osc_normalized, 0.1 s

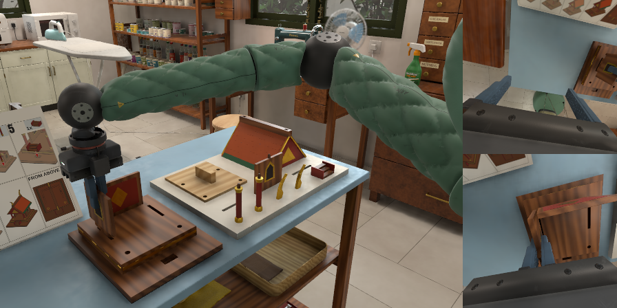R 811 56 123, 1 0 -100, 4 -100 0, 7. L 756 326 277, 0 0 -100, 0 -100 0, 110. Camera 89 321 548, 68 -61 -41, -67 -74 -1

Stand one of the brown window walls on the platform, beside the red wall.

[0.000, -0.006, -0.021, 0.000, 0.000, 0.000, 1.00, 0.000, 0.000, 0.000, 0.000, 0.000, 0.000, -1.00]
